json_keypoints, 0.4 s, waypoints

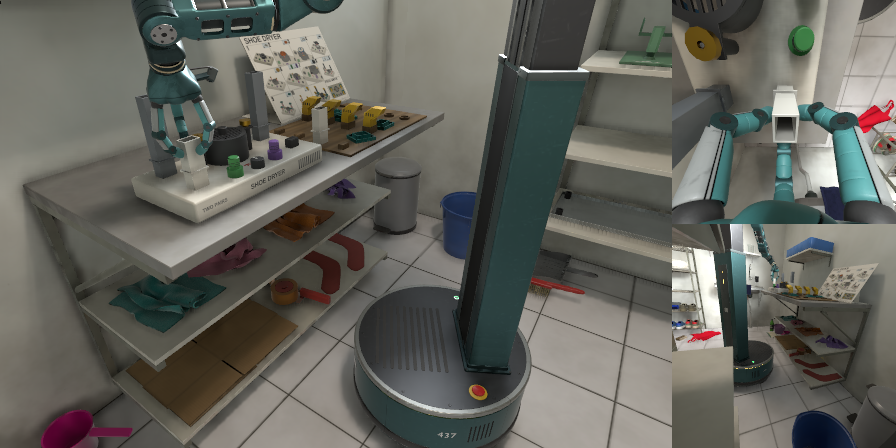R 576 222 935, -2 -2 -100, -51 86 -1, 25, tips 0 -19 152, 20 11 152, -17 10 151. Base. Camera 204 947 1199, 10 -86 -50, -99 -10 -2
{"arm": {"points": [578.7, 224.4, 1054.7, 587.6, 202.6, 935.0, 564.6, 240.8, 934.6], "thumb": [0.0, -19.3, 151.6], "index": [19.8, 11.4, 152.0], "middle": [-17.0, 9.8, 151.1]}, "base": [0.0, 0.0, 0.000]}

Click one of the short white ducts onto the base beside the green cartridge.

{"arm": {"points": [578.4, 223.5, 1039.5, 583.2, 208.0, 919.7, 567.9, 233.6, 919.5], "thumb": [0.0, 11.5, 131.9], "index": [-17.3, -10.6, 122.7], "middle": [18.1, -10.2, 123.0]}, "base": [0.1, 0.0, 0.000]}
